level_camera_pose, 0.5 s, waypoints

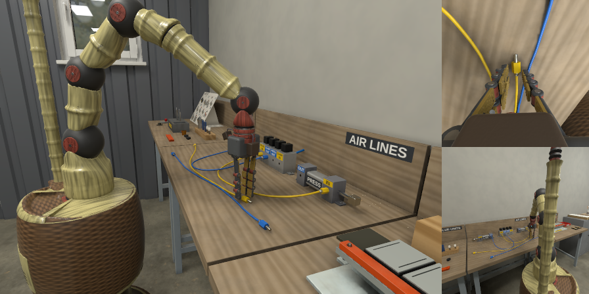R 68 334 734, 0 100 0, -77 0 -64, 27. Base. Camera 365, 0 25 97, 100 0 0
R517584434500600500423500436027 B500500500

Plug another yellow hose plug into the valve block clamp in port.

R518585434501600499423500436027
